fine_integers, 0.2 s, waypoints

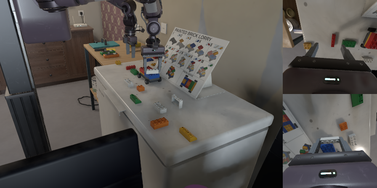R 501 -135 103, 0 0 -100, -96 29 0, 62. L 521 187 95, 0 0 -100, -2 -100 0, 76. Base. Camera 6 -997 475, 40 79 -46, 89 -45 0
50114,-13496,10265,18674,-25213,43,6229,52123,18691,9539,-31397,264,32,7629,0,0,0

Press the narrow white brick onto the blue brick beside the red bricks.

52344,-8114,9915,20743,-23632,-19,5129,52116,18706,9579,-31393,266,48,7629,21,2,0
